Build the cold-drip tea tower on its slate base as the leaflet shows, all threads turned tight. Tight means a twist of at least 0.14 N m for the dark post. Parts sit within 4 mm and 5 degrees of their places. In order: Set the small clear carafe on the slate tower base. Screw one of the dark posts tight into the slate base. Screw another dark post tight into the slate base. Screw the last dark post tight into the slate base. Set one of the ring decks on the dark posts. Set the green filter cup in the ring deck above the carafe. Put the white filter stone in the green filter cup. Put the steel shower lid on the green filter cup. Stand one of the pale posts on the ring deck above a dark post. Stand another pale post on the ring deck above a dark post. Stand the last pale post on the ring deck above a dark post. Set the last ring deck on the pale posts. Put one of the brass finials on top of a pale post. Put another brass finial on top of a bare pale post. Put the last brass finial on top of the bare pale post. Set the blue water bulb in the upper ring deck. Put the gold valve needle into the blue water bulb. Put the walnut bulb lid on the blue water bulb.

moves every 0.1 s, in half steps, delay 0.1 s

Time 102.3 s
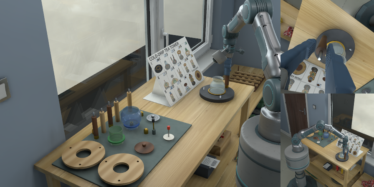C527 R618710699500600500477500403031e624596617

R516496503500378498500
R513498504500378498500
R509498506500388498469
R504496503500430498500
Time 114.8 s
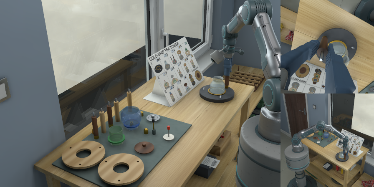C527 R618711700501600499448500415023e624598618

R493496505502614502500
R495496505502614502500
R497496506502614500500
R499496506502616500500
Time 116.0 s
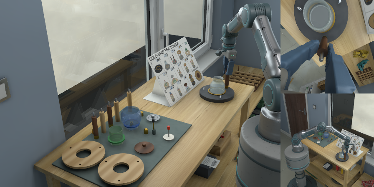C527 R619711705500600499495501600023e625602621

R507494493500570500500
R507496493
hold
hold
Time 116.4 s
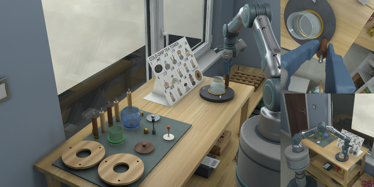C527 R620711705500600500545501589023e625602621

R501496496
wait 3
R500496498
hold
hold
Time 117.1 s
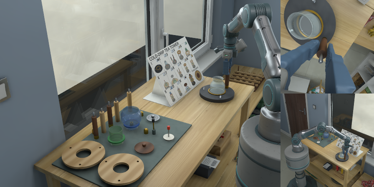C527 R620711705500600499545501589023e625602621

hold
R501496496500500500513
hold
hold
hold
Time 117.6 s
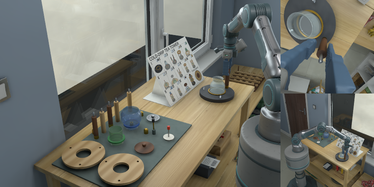C527 R620711706500600499545501589035e625602621

hold
R505496497
R506496499
R506496499
R502496498
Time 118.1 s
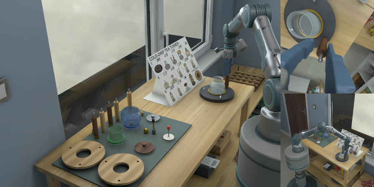C527 R621711706500600499545501589036e626603621

hold
hold
R501472496
R499446496
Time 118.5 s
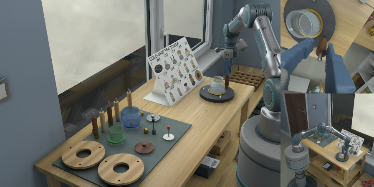C527 R621709706500600499545501589036e626602620

R495412493
R486394487500498500500
R464392476500486498500
R438408461500470498506
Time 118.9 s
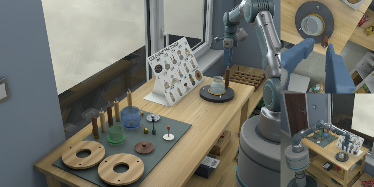C527 R618692704500600500543500590036e625595616

R414438447500446498500
R403468439498428498500
R395488436498420498500
R393496435498420498500
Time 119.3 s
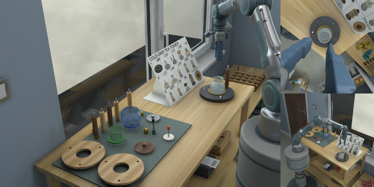C527 R600681694502600500502500600042e617584606

R394500433500420498500
R393500435500420498500
R393500435500420498500
R393500435500420498500
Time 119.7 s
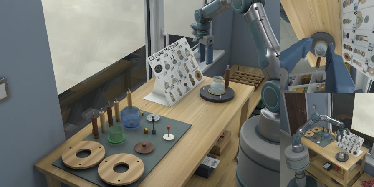C527 R574682678504600502438501579042e605578596

R393500435502418500500
R393500435502418500500
R394500433502420500500
R393500435502420500500
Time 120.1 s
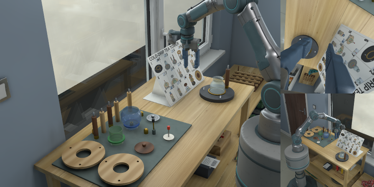C527 R551682665503600506404501529042e595576588

R393498435502420500500
R391500435502420502500
R391500435502420502500
R391500435502420502500
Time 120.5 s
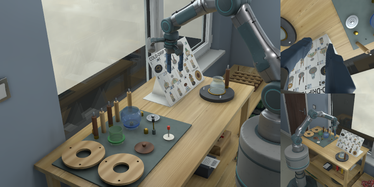C527 R530683653499600508403501477042e589576584

R391500435502420502500
R394500433502420502500
R394498433501420504500
R394500433499418504500
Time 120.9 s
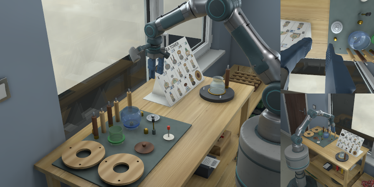C527 R507683640494600507433501426042e579579579

R393500435499418504500
R391502435501420504500
R394500433501420504500
R394500433499420504500
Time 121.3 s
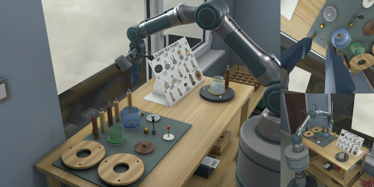C527 R483684626489599502487501401042e568586576

R395500436497420504500
R401504439499424504500
R422520448499440504500
R446538462500460502500
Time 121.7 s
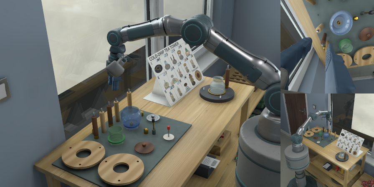C527 R461685613488599495543500410042e554600574

R472546483500480502500
R491544494
R502524500
hold
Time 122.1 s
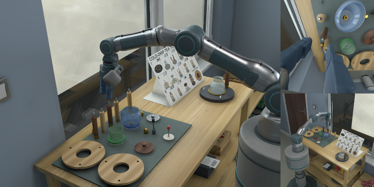C527 R455695609489599493555500416042e547611573

R504496501
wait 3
R504498501
R506498501
hold
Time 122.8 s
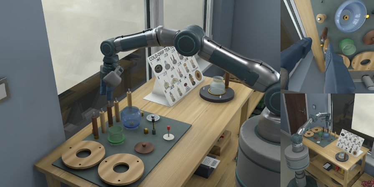C527 R455695609488599493554500416042e547611573

R504496501
hold
hold
R504514503
R503530505
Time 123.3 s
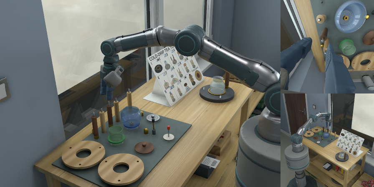C527 R455695610488599493554500416042e547611574

R504546503
R502552500
R502556500
R502552500
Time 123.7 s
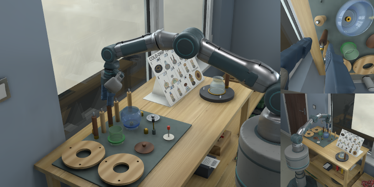C527 R456706610488599493554500416042e546616575

R504542501
R502528502
R501512504
R502504502
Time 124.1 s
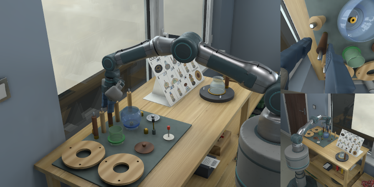C527 R455714611488599493554500416042e545619575

R502498500
R502498498500500500460
R502496500500500500460
R502496500500500500460
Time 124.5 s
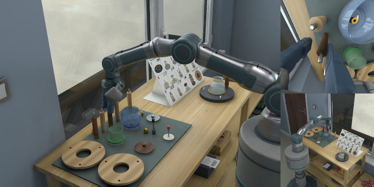C527 R455715611488599493554500416042e544620576

hold
R504498499500500500476
hold
hold
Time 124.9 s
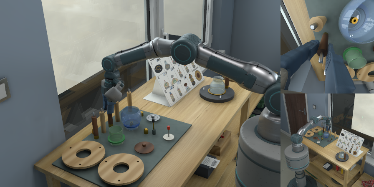C527 R455715611489599493554500416023e544621576

hold
hold
hold
R504474499
R504446499
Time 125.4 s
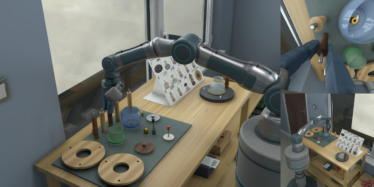C527 R455714611489599493554500416023e544620576

R502410498
R504390499
R506374501
R511374504
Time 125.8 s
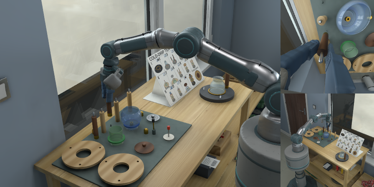C527 R455692611488599493554500416023e548611574

R528384515
R550400529500496500500
R575430547500488500500
R595462559498482500500
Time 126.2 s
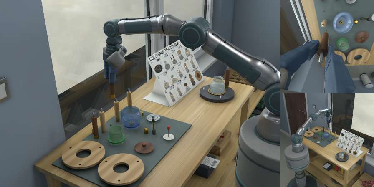C527 R464672617488599492558500418023e555600575

R604492566498480500500
R606508569500478498500
R606516567502478498500
R604516566502478498500
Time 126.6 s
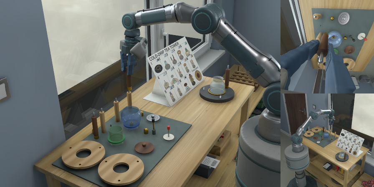C527 R484672630490599490568500427023e565592580

R606514567500478498500
R606516567500478498500
R604516566502478498500
R605514564502478498500
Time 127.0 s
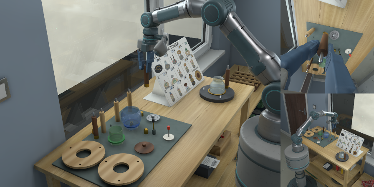C527 R506676644491599489580500439023e576586586

R605514564500480498500
R605514564500480498500
R605516564500478498500
R605516564502478498500
